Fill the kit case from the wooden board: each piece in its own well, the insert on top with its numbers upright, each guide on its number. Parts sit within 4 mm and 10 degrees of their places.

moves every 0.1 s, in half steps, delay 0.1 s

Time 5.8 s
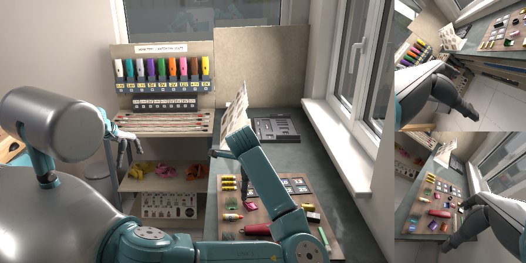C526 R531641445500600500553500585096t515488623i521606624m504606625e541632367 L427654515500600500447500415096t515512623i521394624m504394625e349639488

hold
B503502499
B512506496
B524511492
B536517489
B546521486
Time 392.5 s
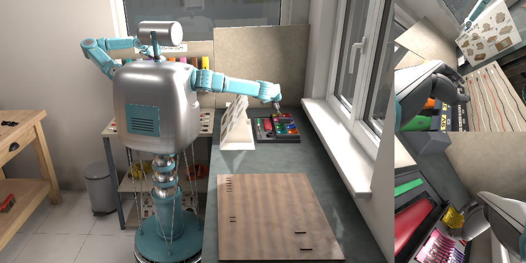C526 R616704722532595498511498599027t515518624i515575625m507543571e573635637 L437633731500600500403500476030t515476625i521431625m504431625e342589718

Rm500500497
Rm500500497
R500498500
R500494500m500500497
R500492500
R500492500m500500497
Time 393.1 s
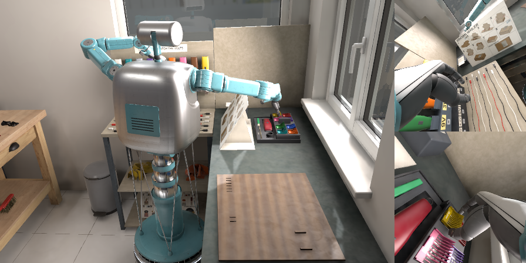C526 R616703722532595498511499599027t515518624i515575625m507543566e574635636 L437633731500600500403500476030t515476625i521431625m504431625e342589718

R500494500
hold
Rm500501499
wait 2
R499502498504500499500
R501504496510502499500
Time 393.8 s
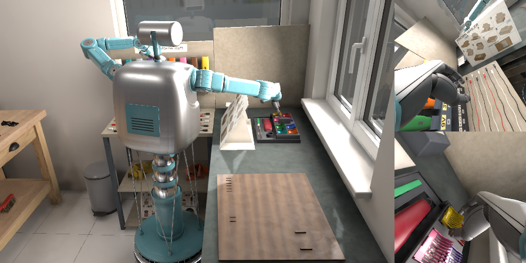C526 R616702722532595498511498599027t515518624i515575625m507544563e574634636 L437633731500600500403500476030t515476625i521431625m504431625e342589718

R501504496511502500500
R499506498
R498506501502500499500
R500506500
R500506500
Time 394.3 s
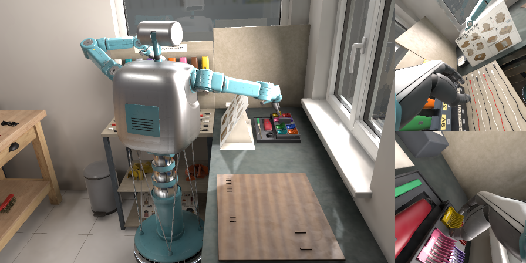C526 R616703722532595503511493599027t515518624i515575625m507544563e574635633 L437633731500600500403500476030t515476625i521431625m504431625e342589718

hold
hold
hold
Rt501506499i500494499m500501500
R500500500t500502500i500498500m500501500
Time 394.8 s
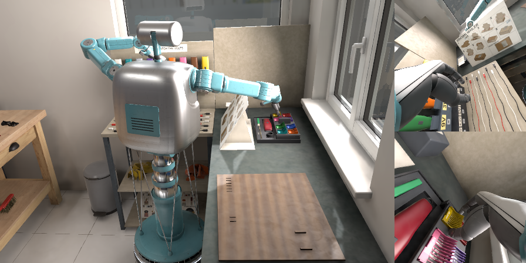C526 R616704722532595503511493599027t515518624i515575625m507544563e574635634 L437633731500600500403500476030t515476625i521431625m504431625e342589718

Rt500499500i500501500m500499500
Rt500499500i500501500m500499500
Rt500498500i500502500
Rt500498500
Rt500498500
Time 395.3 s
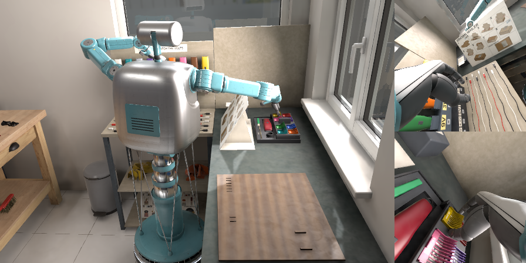C526 R616704722532595503511493599029t514516624i515578626m507544563e574635634 L437633731500600500403500476030t515476625i521431625m504431625e342589718

hold
Rt500498500
Rt501498500
hold
hold
hold
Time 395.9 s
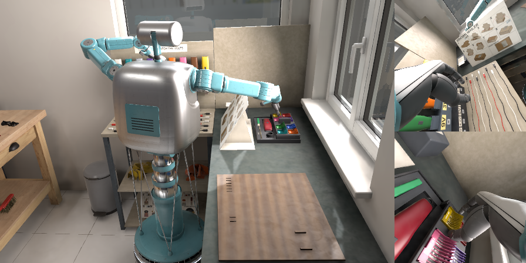C526 R616704722532595503511493599032t515514624i515578626m507544563e574635634 L437633731500600500403500476030t515476625i521431625m504431625e342589718

R500478500
R499452498501504502500t500497500i500503500
R502426493501524508500t500492500i500509500m500500505e511464483
R500414489501546515500t500488500i500514500m500499507
R498408488504568524500t500484500i500516500m500499507
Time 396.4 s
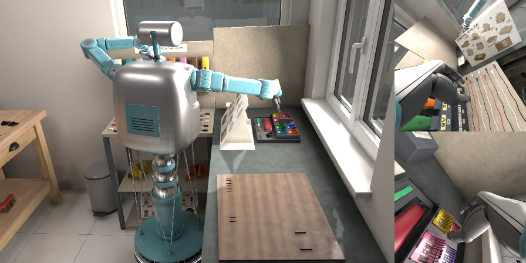C526 R616693721529596500523493597040t515509624i515584626m507544566e575631631 L437633731500600500403500476030t515476625i521431625m504431625e342589718

R492410484506582530500t500484500i500513500m500500506
R482418462511584530500t500486499i500513498
R473432442514578527500m500501503
R475454437513560519500
R479476448508538510500
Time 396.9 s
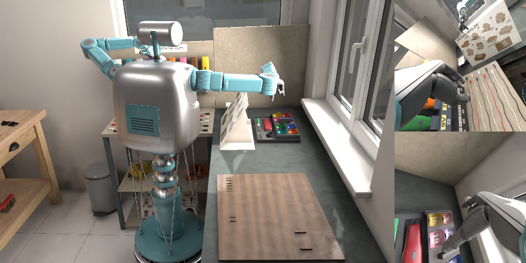C526 R611671710503600499582498557071t515488623i515605624m507544574e577623623 L437632731500600500403500476030t515476625i521431625m504431625e342589718

R487492471502518506500
hold
hold
R500502500500500500500
hold
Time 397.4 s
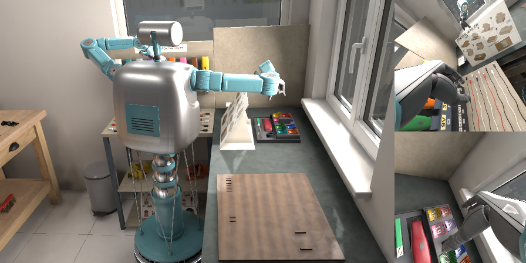C526 R609670706500600500587500550071t515488623i515605624m507544574e577622620 L437633731500600500403500476030t515476625i521431625m504431625e342589718

hold
hold
hold
hold
hold
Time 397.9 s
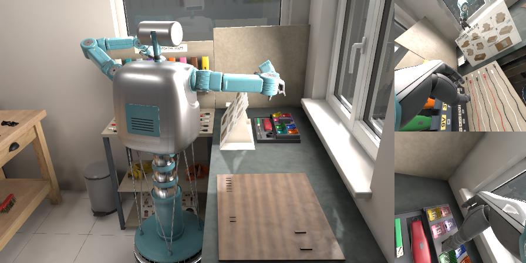C526 R609670706500600500587500550071t515488623i515605624m507544574e577622620 L437633731500600500403500476030t515476625i521431625m504431625e342589718

done
